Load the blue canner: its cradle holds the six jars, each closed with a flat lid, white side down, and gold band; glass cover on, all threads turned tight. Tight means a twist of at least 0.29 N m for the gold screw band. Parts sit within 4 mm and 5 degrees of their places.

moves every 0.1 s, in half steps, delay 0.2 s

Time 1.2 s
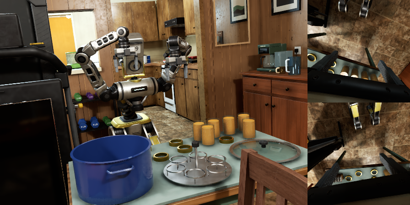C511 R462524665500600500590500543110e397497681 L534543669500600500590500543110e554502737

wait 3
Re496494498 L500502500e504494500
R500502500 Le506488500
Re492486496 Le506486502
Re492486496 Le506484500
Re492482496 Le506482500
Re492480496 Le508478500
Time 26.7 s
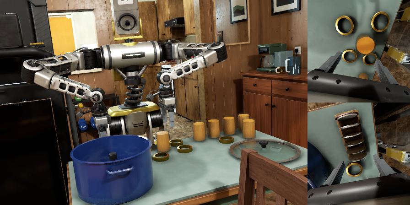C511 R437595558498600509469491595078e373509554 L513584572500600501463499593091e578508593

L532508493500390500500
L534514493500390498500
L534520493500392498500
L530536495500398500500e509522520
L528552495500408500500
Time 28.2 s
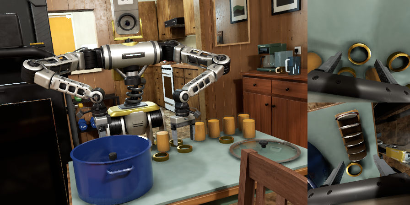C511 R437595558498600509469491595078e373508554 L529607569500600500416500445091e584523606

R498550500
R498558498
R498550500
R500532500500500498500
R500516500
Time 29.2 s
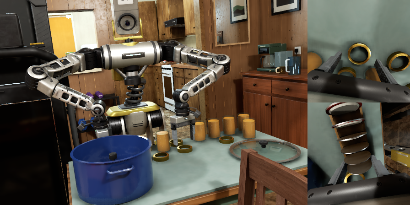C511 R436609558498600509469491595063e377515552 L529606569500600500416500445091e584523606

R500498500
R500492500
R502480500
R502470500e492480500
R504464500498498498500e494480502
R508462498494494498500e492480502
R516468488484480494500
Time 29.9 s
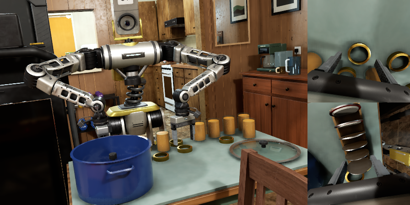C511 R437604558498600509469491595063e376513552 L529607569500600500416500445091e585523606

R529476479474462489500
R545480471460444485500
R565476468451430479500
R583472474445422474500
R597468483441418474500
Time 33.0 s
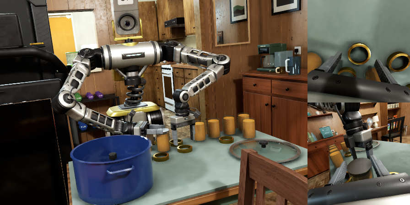C511 R506590574599507484484500401063e401544553 L529607569500600500416500445091e584524606

R500500500 L500532500
L500520500
L500510500
R500502500 L500504500500500500464
R500510500500500504500 L500500500
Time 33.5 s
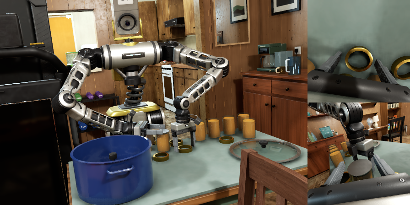C511 R506590574599507484484500401078e401544553 L529615569500600500416500445091e582527605

R500520500502500506500
R500536500502500510500
R500546500502500512500
R500540500502500512500 L500498500
R500530500502502508500e510504500 L500492500
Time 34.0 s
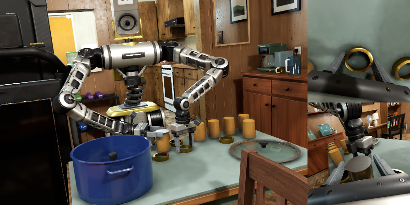C511 R506594574598511484484500401078e402545554 L529615569500600500416500445070e582527605

L500480500
R500506500500500502482 L500464500
L494436500500494502500
L486408502502482504500
L468392507504464508500
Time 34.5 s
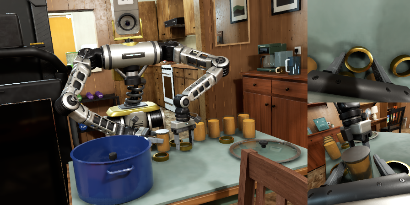C511 R506601574597517484483500401070e404547554 L529611569500600500416500445070e583525605

L452392511506446514500e510464498
L440412514507432518500
L436440514509426518500
L436474514513428518500
L442496512514436516500
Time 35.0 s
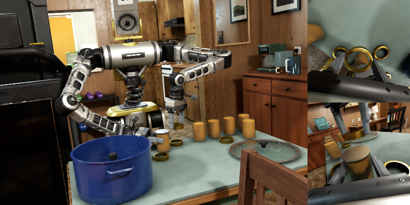C511 R506601574597517484484500401064e404547554 L520585571490599501443495418070e587517606

L456506509510452512500
L472508505506470508500
L488506504504486506500
hold
hold
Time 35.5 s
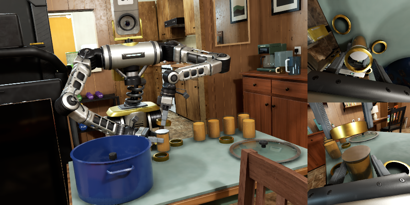C511 R506601574597517484484500401064e404547554 L506583574477597502490499401070e584522604

hold
L500510498
L500518498500498500500
L500522498
L500520500
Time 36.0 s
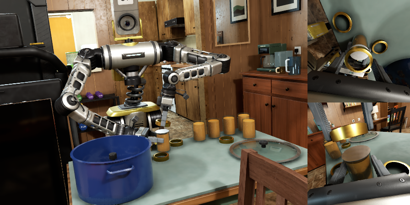C511 R506601574597517484484500401064e404547554 L506584574475597502492500400070e584523604

L500518500
L500516500
L500514498e498500498
L500512500
L494508500500500498500
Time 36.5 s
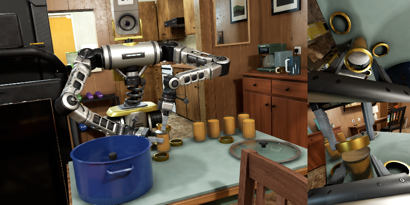C511 R506601574597517484484500401064e404547554 L506589574475597502493500400070e583525605

L488504502500500494500
L490502500498500484500
L496504500499500474500
L500506500499500472500
L500506498499500476500
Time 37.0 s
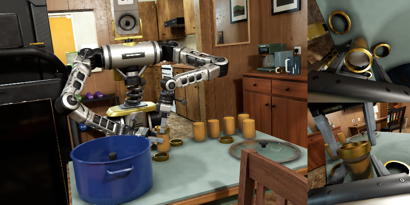C511 R506601574597517484484500401064e404547554 L504591574481598501493500400070e580526601

L502506498498500484500
L502508500498500490500
hold
hold
hold
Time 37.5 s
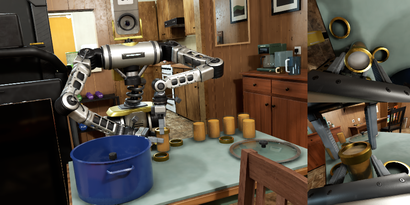C511 R506601573597517484484500401064e404547554 L504593574499600500493500400070e573526594

L502504500500550500500
L502504500500600500500e498472486
L502504500500622500500
L502504500500624500500
L502504500500624500500
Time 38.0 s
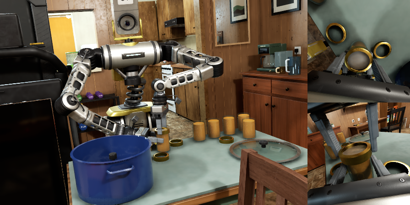C511 R506601574597517484483500401064e404547554 L504593574499600500459499409070e573523592

L502504500500624498500e490472484
L502504500500624498500
L502504500500622498500e490468484
L502504500500622498500
L502504500500622498500
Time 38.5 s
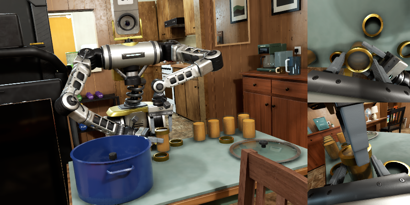C511 R506601574597517484483500401064e404547554 L504593573499600501400499497070e571516589

L502504500500622498500
L502504500500622498500e488470486
L502504500500622500500
L502504500500622500500
L502504500498624500500e488472490
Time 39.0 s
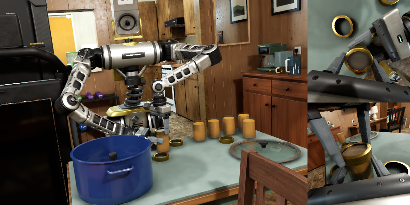C511 R506601574597517484483500401064e404547554 L504593574500600501453500588070e568509585

L502504500498624500500
L502504500500622500500
L502504500500622500500
L502504500498622500500e486474492
L502504500498622500500
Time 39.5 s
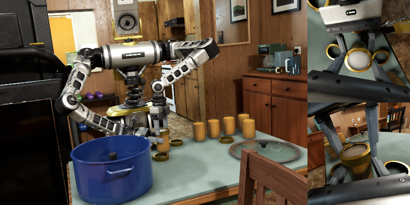C511 R506601574597517484484500401064e404546554 L504594574501600500559500581070e565502582

L502504500500622500500
L502504500500622500500
L502504500500624500500e500496500
L502504500500624500500
L502504500500622500500
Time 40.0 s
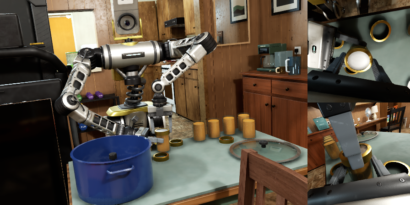C511 R506601574597518484483500401064e404546554 L504594574500600499598500482070e562496581

L502504500500614500500
L502504500500572500500
L502504500500528500510
L502504500500506500509
hold
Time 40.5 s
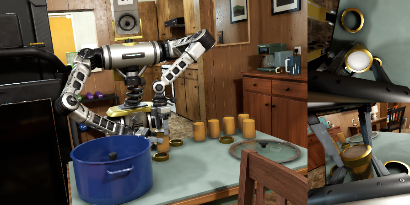C511 R506601574597517484483500401064e404547554 L504594574499600499541500409070e560493580

hold
hold
L500502500500498500500
L498500500500490500500
L498500500500450500500
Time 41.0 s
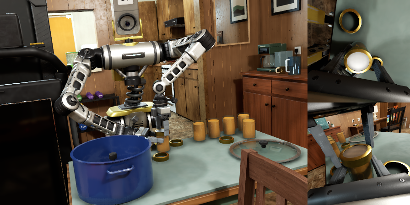C511 R506601574597517484484500401064e404547554 L505595574499600499538500407079e560493580

L498500500500406500500
L500500502500384500500e516522506
L500500502500378500500
L500500500500378500500
L500500500500378500500e512524506
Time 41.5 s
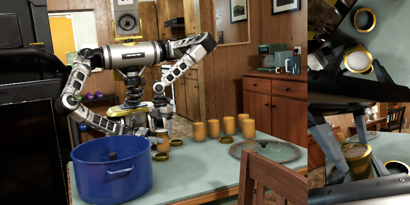C511 R506601574597517484484500401064e404547554 L504595574500600499582500443079e562497581

L498500500500378500500
L498500500500378500500
L500500500500378500500
L500500498500378500500e512522508
L500500498500378500500
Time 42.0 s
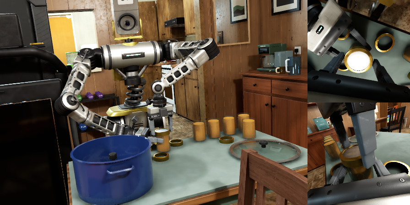C511 R506601574597517484484500401064e404547554 L504595574501600499587500549079e566504583

L500500500500386500500
L500500500500428500500
L500500500500472500476
hold
hold
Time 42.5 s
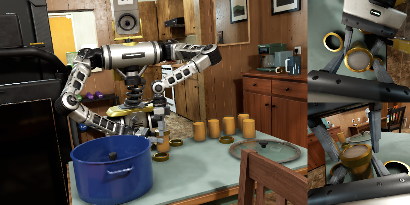C511 R506601574597517484484500401064e404547554 L504595574501600500508499600079e568510585

hold
L500500500500510500500
L500502500500550500500
L500502500500596500500
L500502500500618500500e486470488
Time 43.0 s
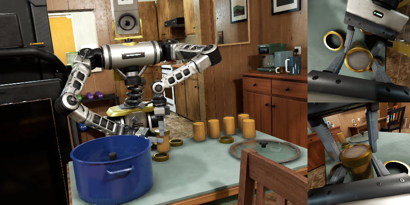C511 R506601573597517484483500401064e404547554 L504595574501600500508499600071e568510585

L500502502500622500500
L500502502500622500500
L502502502500622500500
L502502502500622500500e486472492
L502502502500622500500
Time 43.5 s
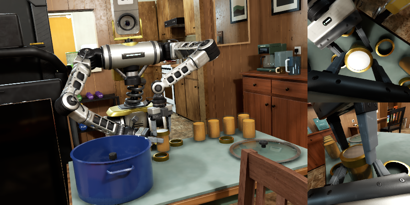C511 R506601574597517484483500401064e404547554 L504595574501600499588500547071e565503583

L502502502500622500500
L502502502500618500500
L504502502500604500500
L504502500500590498500e486480494
L502502498500570498500
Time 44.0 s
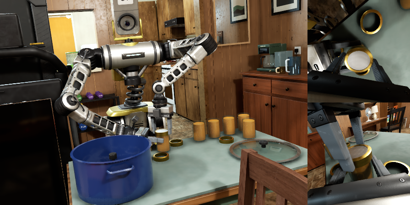C511 R506601574597518484483500401065e404547554 L504595574499600499582500442071e562497581

L500500498500546500500
L500500500500526500500
hold
hold
hold
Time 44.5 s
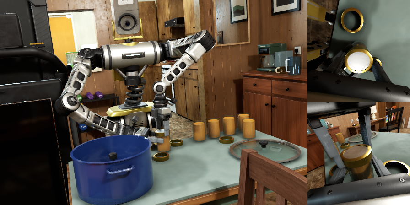C511 R506601573597518482482500402066e404547555 L505595574499600499543500410070e560494580

R500500504502494500520 L498500502500506500514
R500500504502492500500e494498500 L498500502500508500500
Re492498502
L500498498
L500488498
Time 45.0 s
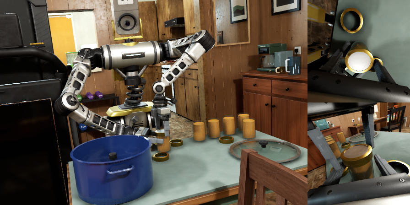C511 R506601574597518485484501401085e403547554 L504595574499600499540500408084e560494580

L502478500
R500496498500500508500e488498500 L510474506502496500500
R500494496501500518500e482490497 L520476513504492498500
R500492496505500528500e482482491 L537484521504484496500
R500490498507500536500e501466476 L553492532506478494500
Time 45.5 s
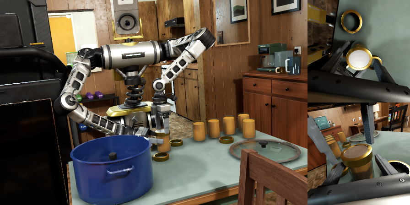C511 R506601574597520486485500401085e402547555 L505591574499600500540500408084e561491581

R500488502507500542500 L565496538510474494500e557502540
R500488504509498546500 L571496542510470494500e574528556
R498492502508498550500 L575498546510470492500e586538571
R496494500508500554500 L579498548510468490500e584542583
R496494500508500558500 L585496551510466488500e575538592
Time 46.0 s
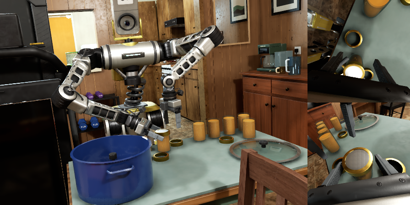C511 R506598573585551488485501401085e407534546 L519589582503600507558504419084e574490590

R494492500510500560500 L588496553510464488500e565534602
R494492500508502558500 L584498553510466488500
R494494502508502554500e623378536 L579498546510468486500e543522593
R496496500507502542500e591414539 L561496536506474488500
R500496500505502530500e549456525 L543498527504482492500e516512553
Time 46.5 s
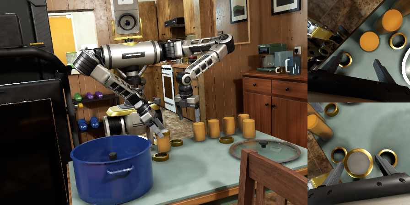C511 R505596573550587494485501401085e438501539 L542588596508598518581504441084e593499615

R498498500504502516500 L524498513502492496500e507508530
R498500500502502506469 L508500504502498498500
R500500500
hold
hold
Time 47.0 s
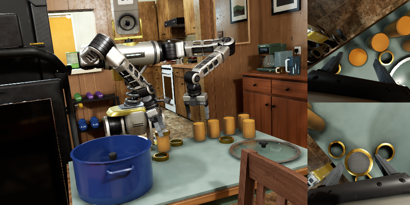C511 R505595574528596497484502401075e450489545 L552587602511597523588501453084e598502628

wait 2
R500496500e492504496
R500486500e482504491
R500470500e478490491 L500500500
R496442494502502500500e476456499
R492410484500504502500e466426505
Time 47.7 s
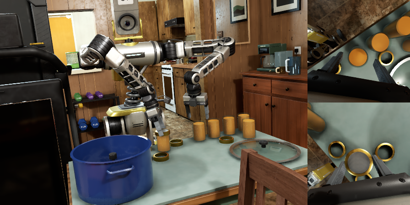C511 R505594573528596497484502401071e449490544 L552587602512597523588501453084e598502627

R483398467500512502500e448416506
R474398447502520502500e430422508
R464412427502526502500e416438505
R459424415502532502500e412458503
R453436405502536502500e414472503
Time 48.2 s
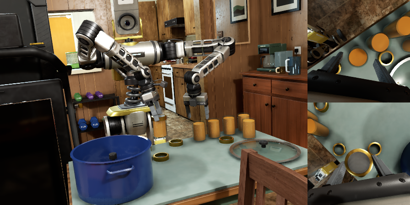C511 R501573567525597496475502403071e437473545 L552588602512597523588501453084e598502627

R451444398502538504500
R449452396500540504500
R449458396500540502500e432508502
R447462394498540502500e438518498
R447468394498540502500e448520498
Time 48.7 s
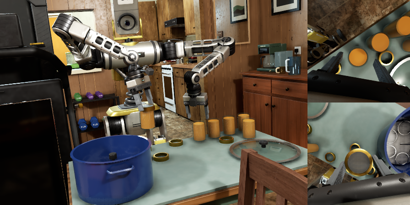C511 R489556542520597490445503416071e415466546 L552587602512597523588501453084e598502627

R447474392498540500500e456526497
R445482390498542500500
R443488390498542500500
R445492390496542500500e488526492
R445500390496542500500e494534488
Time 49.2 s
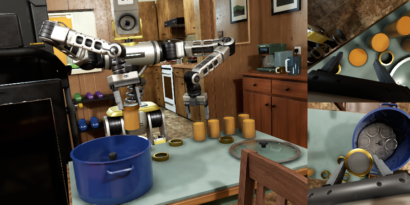C511 R474549513514598483418502442071e402472545 L552587602512597523588501453084e598502627

R447508390494542498500e502532488
R449514394494540498500e514528486
R453516403494536498500e522526487
R464514425494528498500e522520489
R476512449496520500500
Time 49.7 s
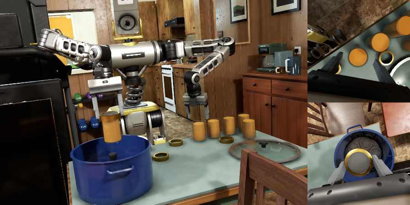C511 R459550484507597476403502477071e401480542 L552587602512597523588501453084e598502627

R491504474498510500500
R498498492
hold
hold
hold
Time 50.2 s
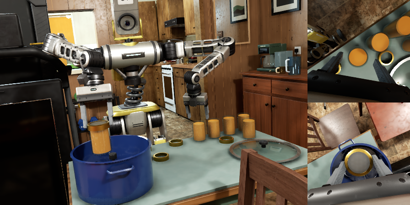C511 R453554472504596473400502493071e405484540 L552587602512597523588501453084e598502627

hold
R500510502 L500510500500498500500
R500528502 L500524500
R500556502 L502536500500498498500
R500576500 L500542500500496498500
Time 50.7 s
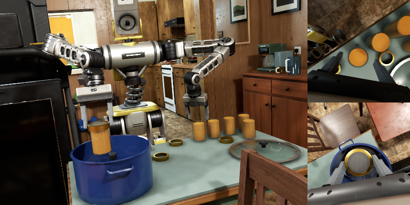C511 R453555472504596473400502493071e405485540 L552589602511597523589501454084e597503627

R500592502500500502500 L500536500
R502594502 L500524500
R502584504
R500566504 L500502502498500500468
R498548502 L500500502
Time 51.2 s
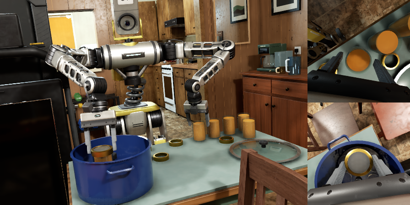C511 R453578473503596473400501493071e408496538 L552597602512596524589500455084e596507623

R500538502 L502500500500500500500
R502528500
R502522500
R500510500 L500498500
R500504500500500502510 L500494500
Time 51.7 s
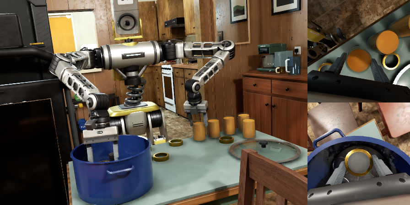C511 R453590473503596473400501493071e410504538 L552597602512597523589500455065e596507624

R498502502500500502507 L500488500
R498502502 L498482498500498500500
L494482490498492500500
R500498500 L487482476496482500500
R500486500 L474486449496464500500
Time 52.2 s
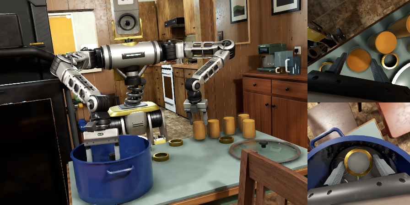C511 R453591473502596473400500493078e411506538 L552595601511597523590500456065e597506624

R500472500 L462490427494448500500
R500452500 L453494411492434502500
R498440504500502498500 L447496404494428502500e470504435
R493442522502510498500 L445496400496424502500
R487456544506520498500 L445494396498424502500
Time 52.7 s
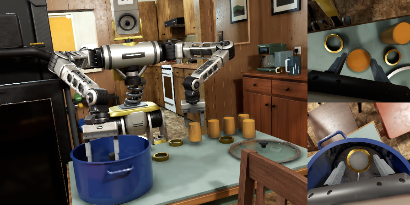C511 R453583473502596473400500493078e409502538 L543593584501598521600499499065e593507615

R478466575510534496500 L447494398500424502500
R471470601512546494500 L447494400502424502500
R467480615512552494500 L451496408504430504500
R466486621514554494500 L458496419504440504500
R466494623514556496500 L472496441504458502500
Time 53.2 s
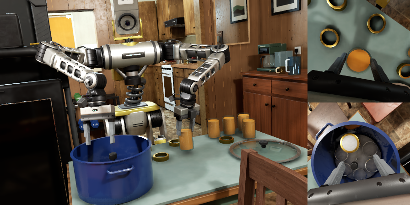C511 R448573491499598479402504521078e397492541 L528592558485597517577500564065e582510598

R464498625514556498500 L481494463502474502500
R464504623514556500500e443518528 L492496486500488502500
R466510623512558502500e449522526 L498498496500496500500
R466518623512558502500e459516525
R466524621512556504500e463516523
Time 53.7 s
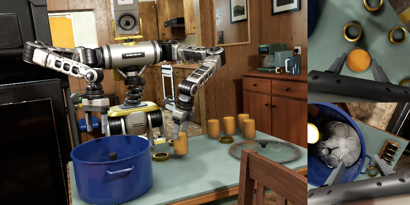C511 R439572523494599492425501567078e381490549 L522592547478597515556500583065e576513592

R467540613510552504500e467538521
R471558599508546504500
R480574571506534504500
R489580544504520504500e506552494 Le500500500
R495566522504510502500
